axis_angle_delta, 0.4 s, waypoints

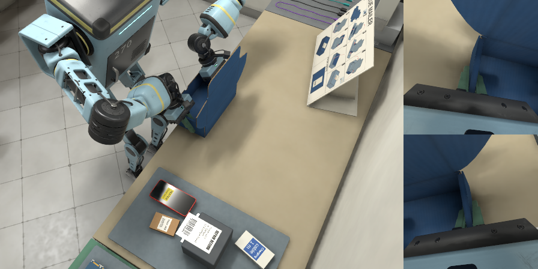R 432 -92 27, 55 2 -83, 3 -100 0, 9. L 424 143 28, 55 2 -84, 3 -100 0, 9. Base. Camera 865 -653 1072, -31 44 -84, 83 55 -2

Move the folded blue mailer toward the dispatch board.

right position: 6.3 1.5 2.0; rotation: -0.03 -0.77 0.64 1.1; gripper: 0.0
left position: 6.2 1.5 2.0; rotation: -0.08 -0.94 0.32 1.5; gripper: 0.0
base: 0.0 0.0 0.0
